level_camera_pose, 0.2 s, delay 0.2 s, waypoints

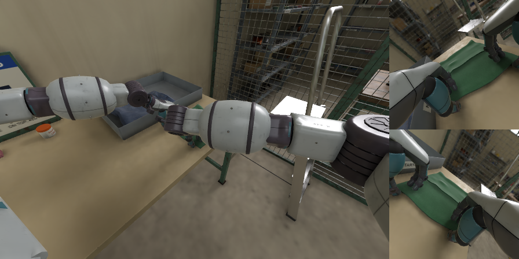R 6 500 489, 3 100 6, 58 -7 81, 31, tips 21 33 153, 29 83 155, 6 84 155. L -130 500 617, 5 100 4, -73 6 -68, 31, tips 21 -32 153, 31 -84 154, 6 -84 154. Base. Head 29 41. Camera 1322, 0 66 75, 100 0 0
R501625372503600506558493581031t500500500i500500500m500500500 L468625404505600504427506432031t500500500i500500500m500500500 B500500500 E500500

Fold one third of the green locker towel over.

R502625373503600506557493582005t502520495i500485496m500493498 L468626405505600504427506432008t502481495i499513497m500507498
